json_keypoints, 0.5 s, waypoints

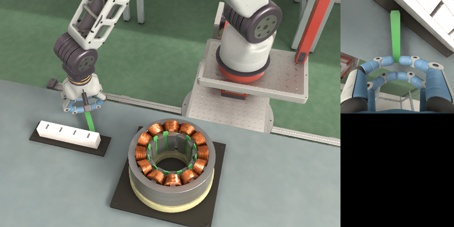R 599 -426 29, -15 -15 -98, 55 -83 4, 8, tips 18 -13 131, 18 11 131, -18 6 130, -18 -6 129. Base. Camera 1202 -41 856, -60 -13 -79, -23 97 1
{"arm": {"points": [617.4, -407.9, 146.3, 591.2, -414.2, 28.5, 606.9, -437.7, 29.7], "thumb": [18.5, -12.8, 130.6], "index": [18.4, 11.5, 130.7], "middle": [-18.4, 6.2, 129.5], "ring": [-18.4, -6.4, 129.4]}, "base": [0.0, 0.0, 0.000]}

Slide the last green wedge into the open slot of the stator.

{"arm": {"points": [636.2, -389.9, 152.0, 590.5, -387.6, 40.6, 594.0, -407.3, 40.5], "thumb": [18.5, -9.1, 128.6], "index": [18.4, 5.3, 127.5], "middle": [-18.4, 3.0, 127.8], "ring": [-18.4, -3.1, 127.8]}}
